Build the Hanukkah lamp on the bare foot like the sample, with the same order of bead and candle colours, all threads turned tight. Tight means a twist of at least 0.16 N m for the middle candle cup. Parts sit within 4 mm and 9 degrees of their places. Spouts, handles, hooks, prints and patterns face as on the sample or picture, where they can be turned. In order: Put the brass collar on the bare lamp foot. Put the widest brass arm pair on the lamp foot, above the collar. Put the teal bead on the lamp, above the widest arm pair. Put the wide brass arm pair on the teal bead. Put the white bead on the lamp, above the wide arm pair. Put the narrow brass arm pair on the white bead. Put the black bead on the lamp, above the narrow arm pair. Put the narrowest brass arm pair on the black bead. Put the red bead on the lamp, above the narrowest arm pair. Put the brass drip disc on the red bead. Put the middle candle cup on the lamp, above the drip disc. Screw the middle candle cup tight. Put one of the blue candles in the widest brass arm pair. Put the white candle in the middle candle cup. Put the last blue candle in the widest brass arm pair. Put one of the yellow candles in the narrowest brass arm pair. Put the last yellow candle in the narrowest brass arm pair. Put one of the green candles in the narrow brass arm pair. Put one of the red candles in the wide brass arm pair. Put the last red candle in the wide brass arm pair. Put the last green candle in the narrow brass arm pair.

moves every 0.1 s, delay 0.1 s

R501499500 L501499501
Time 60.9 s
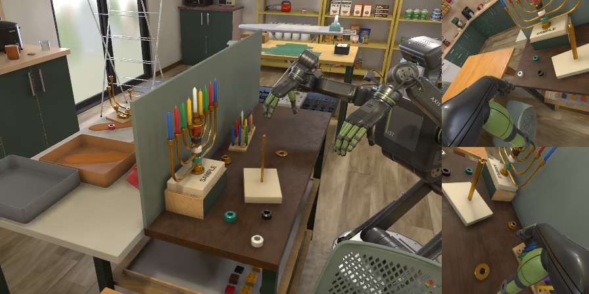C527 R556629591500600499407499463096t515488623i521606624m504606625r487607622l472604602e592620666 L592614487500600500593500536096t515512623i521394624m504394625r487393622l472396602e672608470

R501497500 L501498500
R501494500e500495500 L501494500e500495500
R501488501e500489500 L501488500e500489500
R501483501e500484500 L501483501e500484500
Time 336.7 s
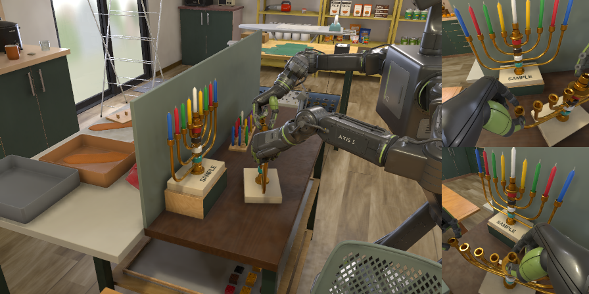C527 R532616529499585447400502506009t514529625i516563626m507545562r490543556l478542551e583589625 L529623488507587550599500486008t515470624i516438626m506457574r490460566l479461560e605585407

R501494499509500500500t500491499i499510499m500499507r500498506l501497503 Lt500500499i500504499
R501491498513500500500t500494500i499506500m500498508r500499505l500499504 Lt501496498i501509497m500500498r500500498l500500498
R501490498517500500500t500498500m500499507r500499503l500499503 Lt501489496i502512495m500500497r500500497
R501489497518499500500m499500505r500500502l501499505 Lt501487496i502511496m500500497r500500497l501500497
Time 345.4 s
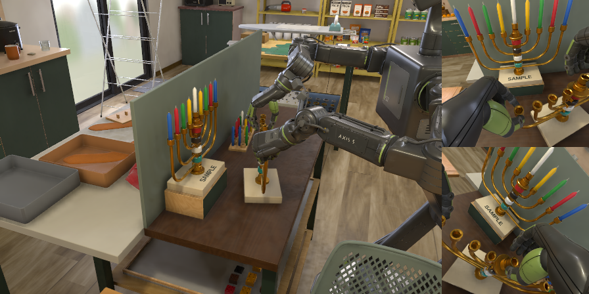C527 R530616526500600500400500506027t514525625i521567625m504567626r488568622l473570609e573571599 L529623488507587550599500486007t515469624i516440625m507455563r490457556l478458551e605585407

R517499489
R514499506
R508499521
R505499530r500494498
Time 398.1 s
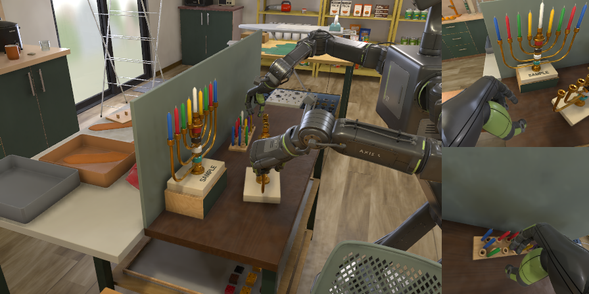C527 R531637605500600499434501575027t515526624i524568626m506568625r490540566l479539560e598574644 L527613456512586549597500476020t515477624i515429626m507457574r490460566l478461560e615582402

R501503501
R501499500500500500500
hold
hold
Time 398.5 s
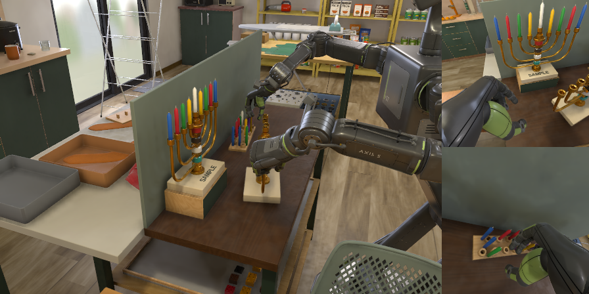C527 R531638606500600500434500575027t515526624i524568626m506568625r490540566l479539560e597574644 L527613456512586549597500476020t515477624i515429626m507457574r490460566l478461560e615582402

Rt500500501
Rt500495502i499506502m500495497
Rt500483502i497519502m499483485
Rt500471500i493530499m499476467
Rt501469497i495529496m500483458
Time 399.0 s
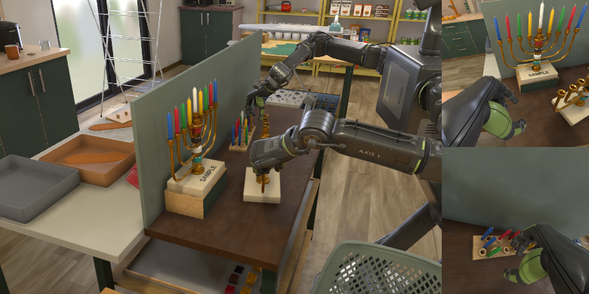C527 R531638606500600500434500575045t514509626i521588628m505550607r490540566l479539560e597574644 L527613456512586549597500476020t515477624i515429626m507457574r490460566l478461560e615582402

Ri495518496m501493471
Rm501500485
Ri498502499m500501494
Ri499500500
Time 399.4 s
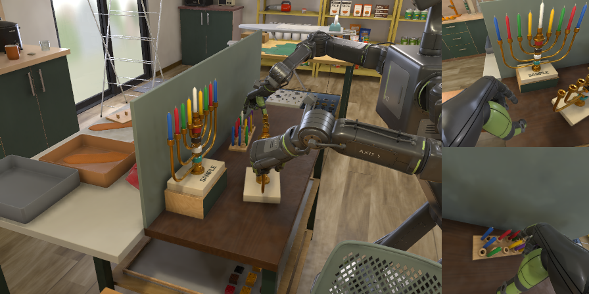C527 R531638606500600500434500575071t515489623i516606624m506544575r490540566l479539560e597574644 L527613456512586549597500476020t515477624i515429626m507457574r490460566l478461560e615582402

Rm500500499
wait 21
R498499501t500504501i500496501
R495500501t500517502i500482502
R491501501
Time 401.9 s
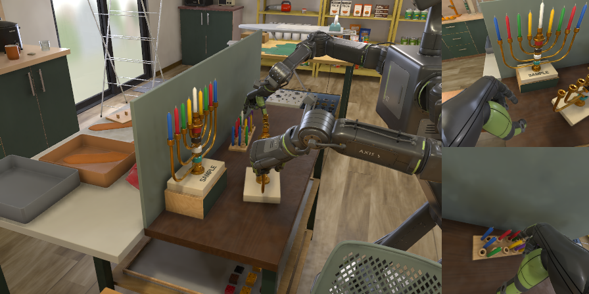C527 R530638606500600500434500575067t515491624i515602625m506544574r490540566l479539560e597574643 L527613456512586549597500476020t515477624i515429626m507457574r490460566l478461560e615582402

R488502501t500513500i500487500
R485502501t500510500i500489500
R483503501t500512500i500489500
R482504501t500512500i500488500
